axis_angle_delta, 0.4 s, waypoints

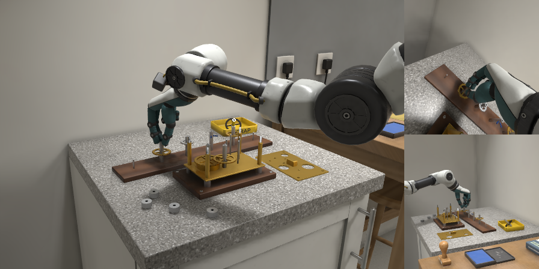R 664 -351 942, 9 -2 -100, 96 -26 9, 5, tips 15 37 125, 23 57 126, 7 58 126, -10 40 66, -21 39 60. Base. Camera 200 306 1227, 45 -83 -32, -88 -48 0

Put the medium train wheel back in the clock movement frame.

position: 0.0 0.0 -0.8; rotation: -0.37 0.03 -0.93 0.7; gripper: 0.0; thumb: 0.0 0.7 -0.2; index: 0.0 -0.5 -0.1; middle: 0.0 -0.4 -0.2; ring: 0.0 0.0 -0.2; little: 0.0 0.0 -0.1
base: 0.0 0.0 0.0
